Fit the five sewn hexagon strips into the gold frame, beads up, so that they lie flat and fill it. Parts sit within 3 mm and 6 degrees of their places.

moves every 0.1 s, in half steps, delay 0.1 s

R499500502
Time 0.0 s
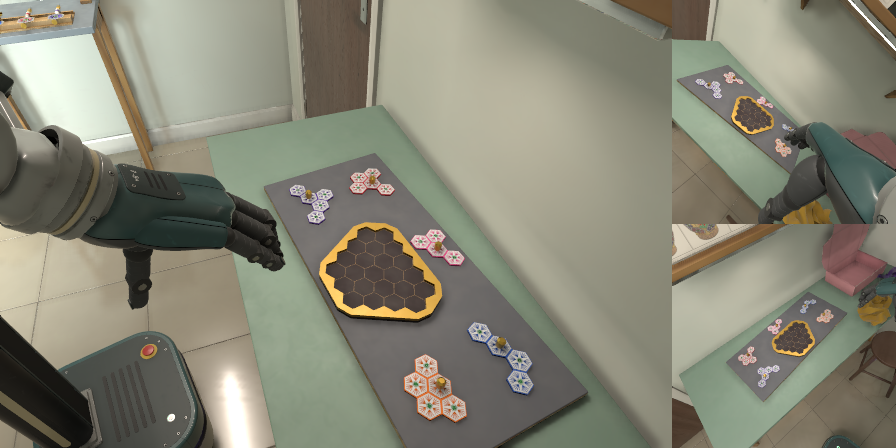C546 R468579309500600500585500552096t515488623i521606624m504606625r487607622l472604602e411589254

Rm500498500
Ri498500500m500481499r500489501l500498501
R498498500i496500500m500456485r500458494l502476507
Ri495500500m502444462r502436467l506446496
Rm502458456r503448447l507438468
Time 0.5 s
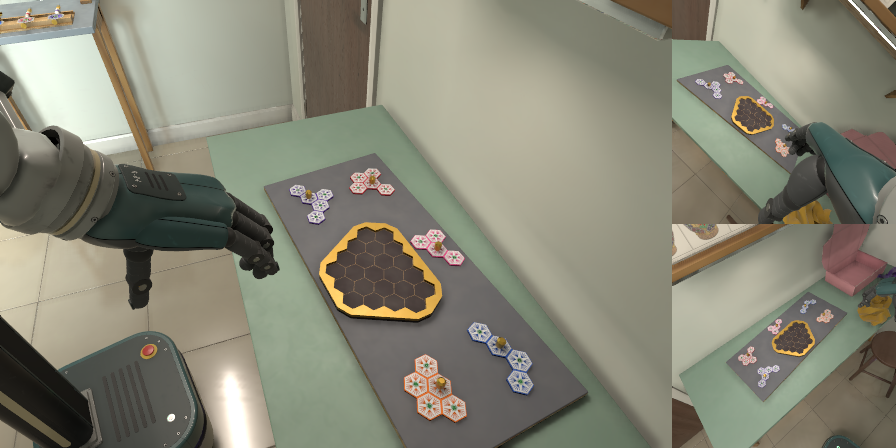C546 R468579309500600500585500552087t515488623i518605624m504574618r487579621l473590608e411589254

Ri498500500m502481468r502475456l504461454
Rl502488462
Rm500498493
Rm500500495r500501495l501500494
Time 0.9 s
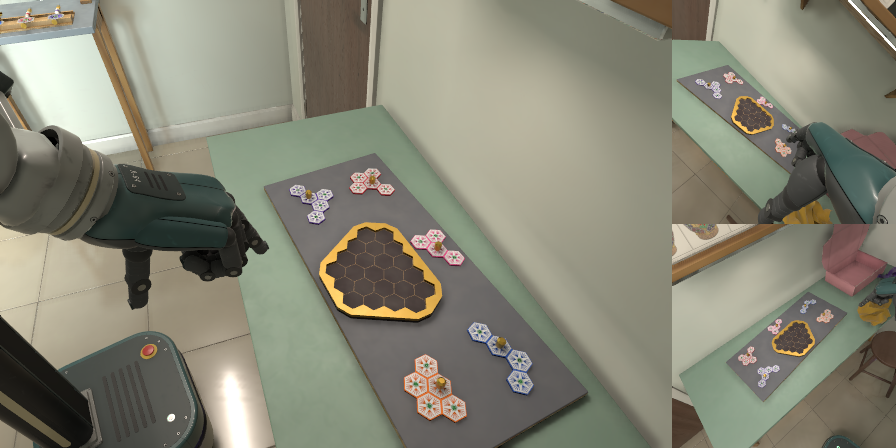C546 R468579309500600500585500552072t515488623i516605624m506544579r490539571l478539563e411589254

R499500502r500500498l500500498
R502502501r500500498l500500499
R508504500502500500500r500500498
R516508500504498501500r500500498e503512503
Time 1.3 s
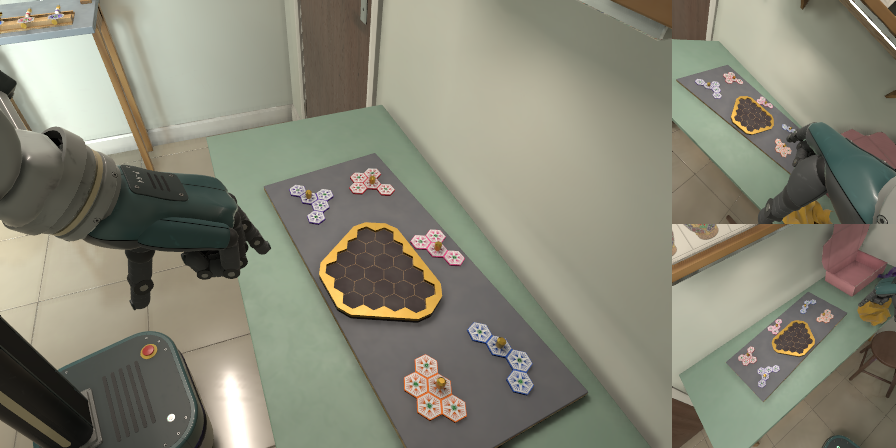C546 R469579309500600500585500552072t515488623i516605624m506544574r490539568l479539560e411589254

R525512500504498501500e507518504
R533518500504498501500r500501499e507516504
R539522499506498501500e508518506
R543526500506498501500e510522508
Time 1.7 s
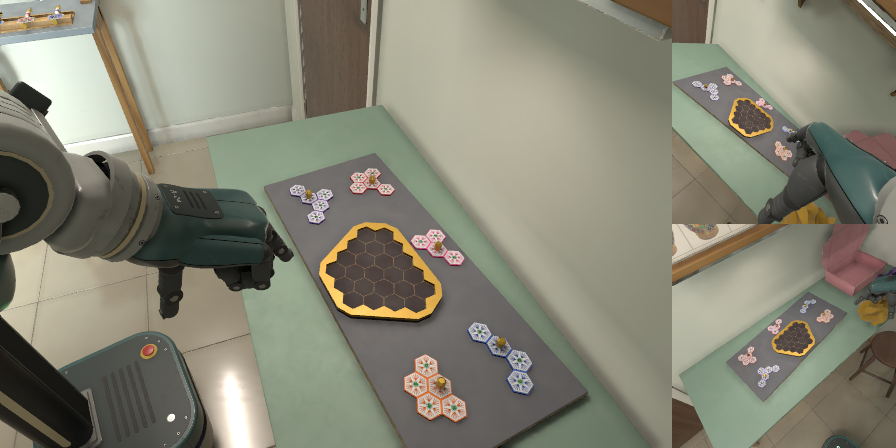C546 R475583309499600504584499554072t515488623i516605624m506544574r490540566l479539560e412592255

R548532501506498501500e513520509
R552536502506498499500e515524513
R556540503504498499500e518526514
R557546505502496500500e520524516
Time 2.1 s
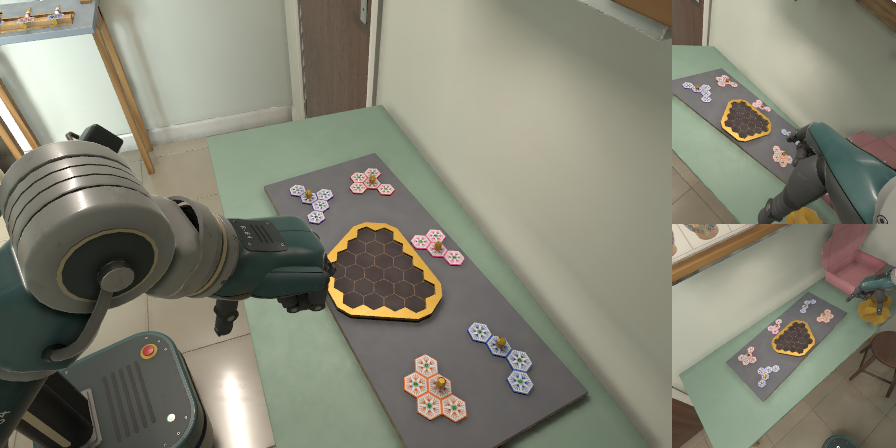C546 R486590309498600509583497555072t515488623i516605624m506544574r490540566l479539560e416596257

R557550505502496500500e520522516
R555552507500496498500e520520516
R553552508e520518516
R549550509498496499500e523516517
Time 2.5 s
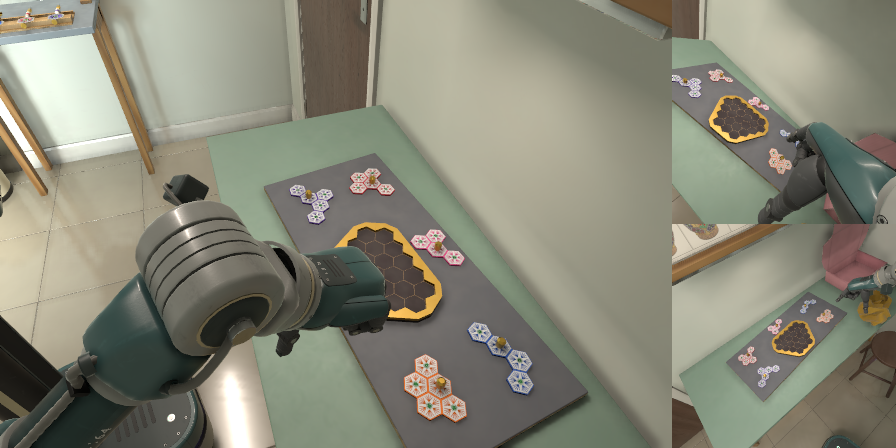C546 R499602310498600509582497558072t515488623i516605624m506544574r490540566l479539560e421600260

R547548509495496497500e521516518
R543546508495496497500e521512518
R537544508493496498500e518508514
R530538507493496496500e515508513
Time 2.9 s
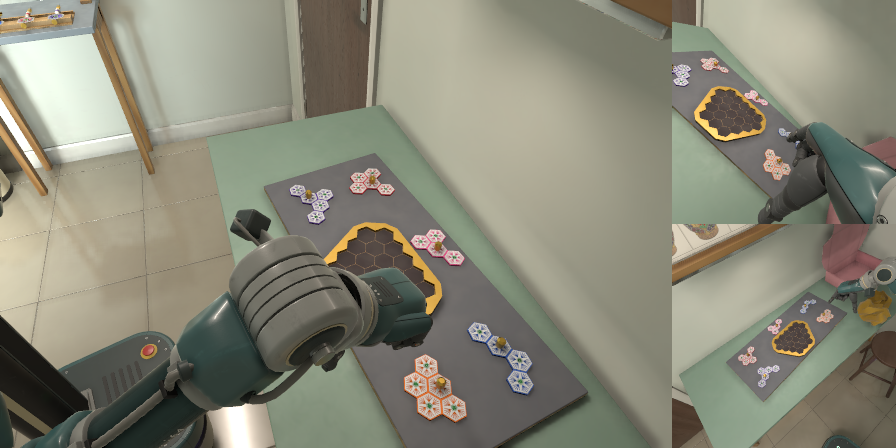C546 R510612312498600506580498561072t515488623i516605624m506544574r490540566l479539560e426602264

R526532506495496495500e515508513
R520526506495498497500e513506511
R515520505496498499500e510502508
R509512502e508502506
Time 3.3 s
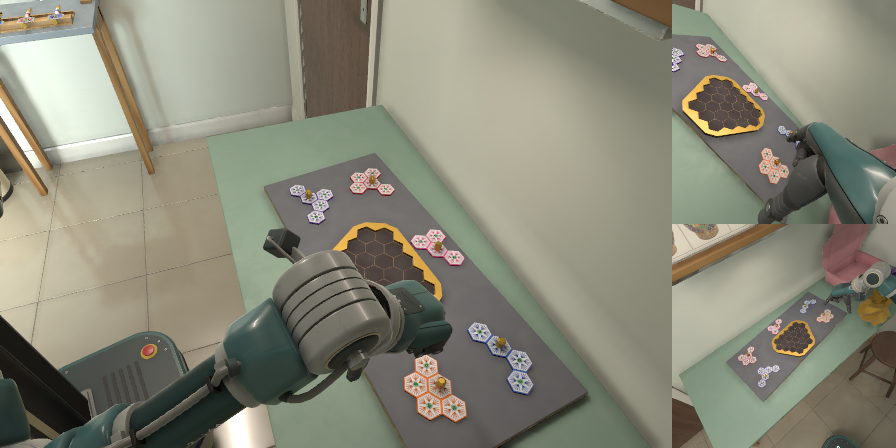C546 R516619313499600501578500563072t515488623i516605624m506544574r490540566l479539560e429603267

R502504501498500499500
hold
hold
hold
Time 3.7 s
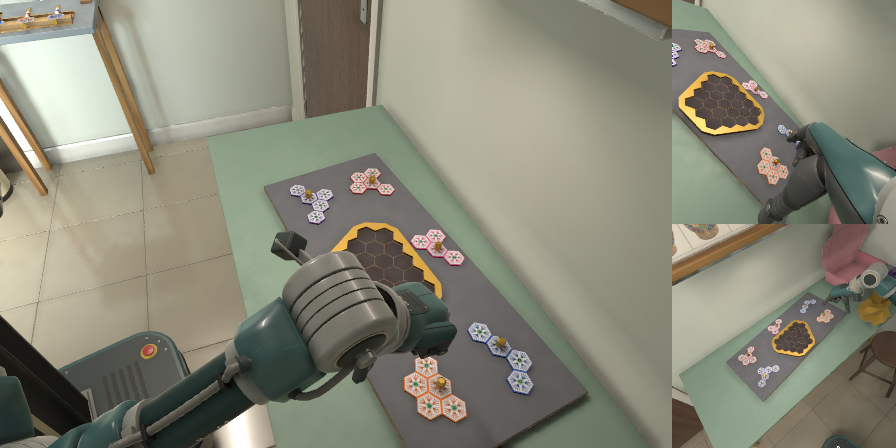C546 R517621313500600500578500563072t515488623i516605624m506544574r490540566l479539560e430603267

hold
hold
R496498501
R494498501
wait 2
R511508502t500501500i500499500
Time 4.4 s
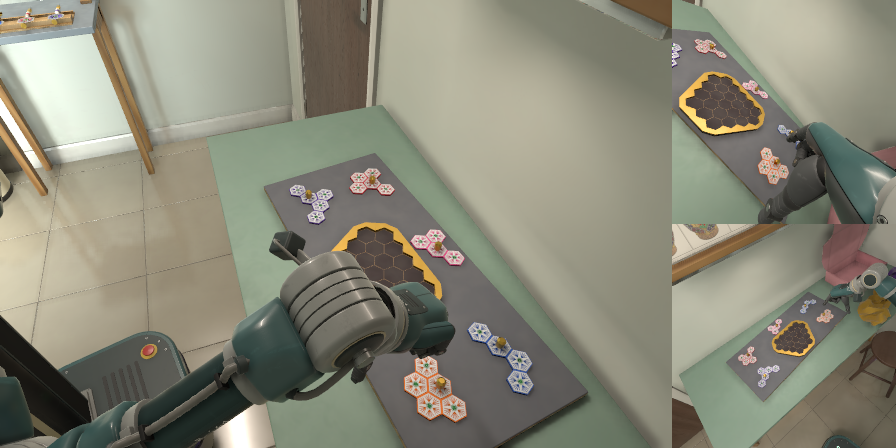C546 R517621313500600500578500563072t515488623i516605624m506544574r490540566l479539560e430603267

R523522503t500506502i499494502
R538536503t500511501i500489501
R547546505t500515501i500485501
R551554506t500512500i500488500
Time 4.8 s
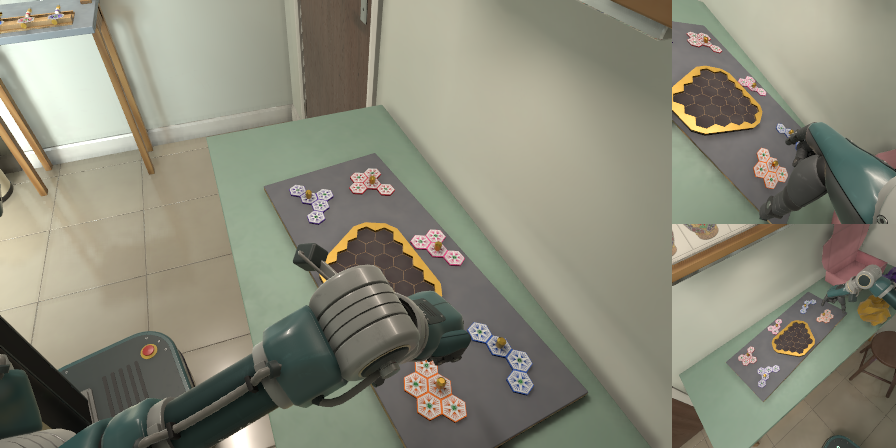C546 R524627313499600500578501563059t515496625i515596626m506544574r490540566l479539560e432602269

R551558506t500510500i500490500
R543554506t500512500i500488500
R532546505t500513500i500488500
R519538502t500511500i500489500
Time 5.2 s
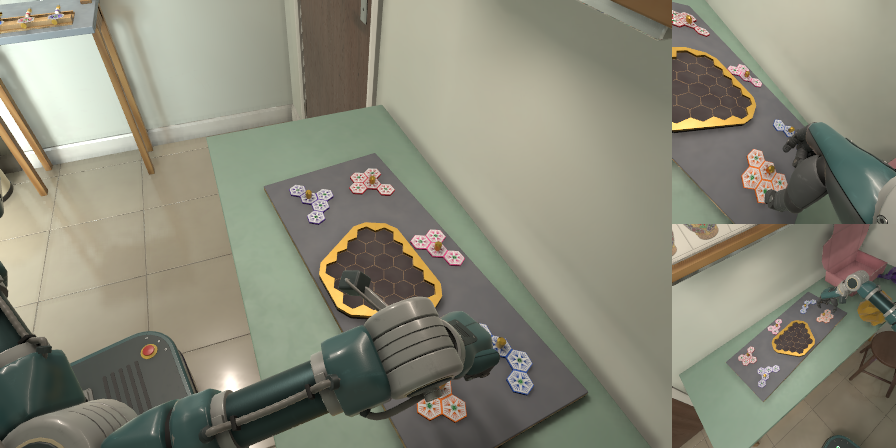C546 R534639315499600500578501563037t515511625i515581626m506544574r490540566l479539560e439607277

R509530502t500509500i500489500
R500516502t500508500i500495500
Rt500499500
Rt500501499i500496499m500500499r500500499l500500499
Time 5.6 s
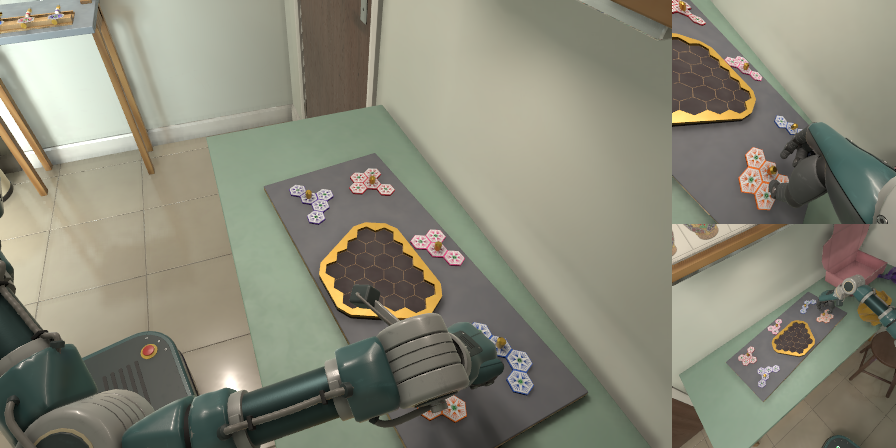C546 R537645315499600500578500563020t515522625i515571626m506544574r490540566l479539560e441610280

Rt500502500i500497500m501500500r500500501l501500500
Rt500503500i500498500m501500500r501500500
Rt500503500i500499500m500500499r500500499l500500499
R498502500t500503500i500497500m499500501r500499500l499500500
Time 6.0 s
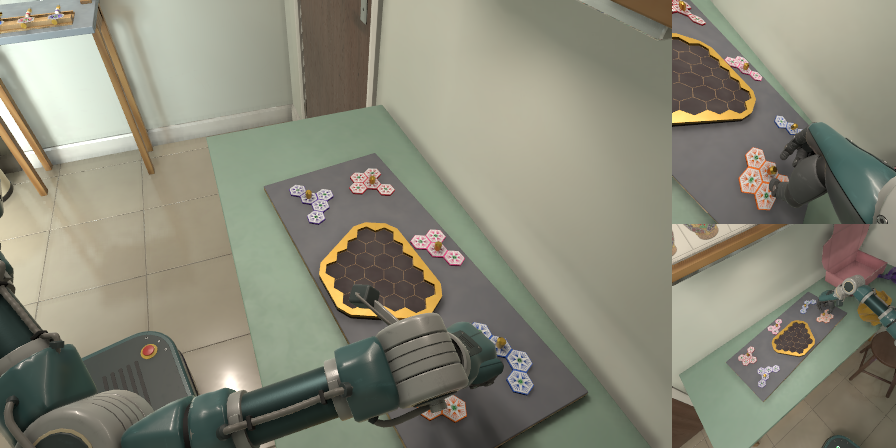C546 R537644315500600500578500563018t515523625i516568625m507544574r490540566l479539560e441610280

R498512500501498498500t500505500i500496500r499500500l500500501
R497518503t500505500m500500501r500500501l500500501
R497520503t500503499i500497499m500500499r500501499l501500499
R498518500t499501500i499499500m500501500r501500500l501500500
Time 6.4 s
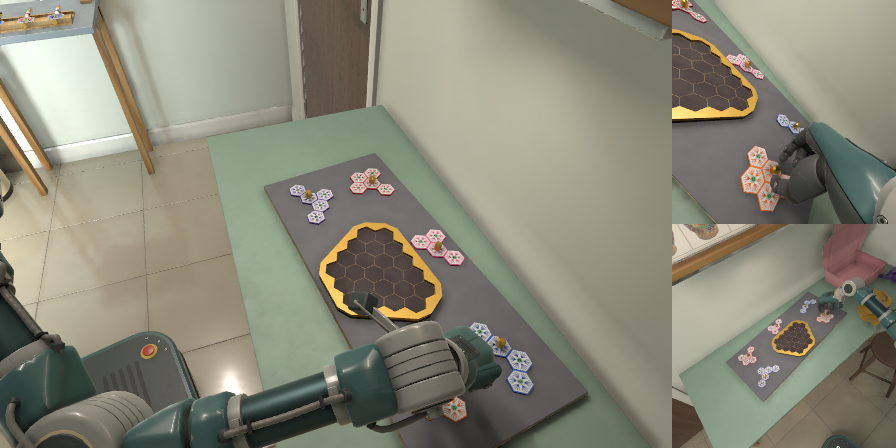C546 R537647315501600501577499564011t515528624i516565625m506543574r490540566l478539560e440611280

R498512500t500502499i500498499m500500499r500500499l500500499
R496506501t500502500i500498500m500500499r500500499l500500499
Rt500501500i500501500m500500501r499500500l500500501
Rt500499501m500500501r500500501l500500501
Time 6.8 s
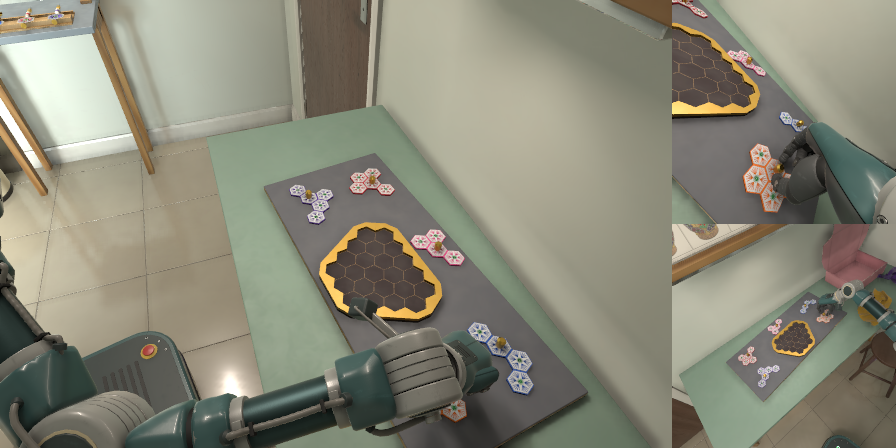C546 R537650315501600501577499564008t515530624i516563625m506544573r490540565l479539559e440612281

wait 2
Rt500505500i500496500
Rt500506500
R498496500t500506500i500496500
Rt500505500i500496500
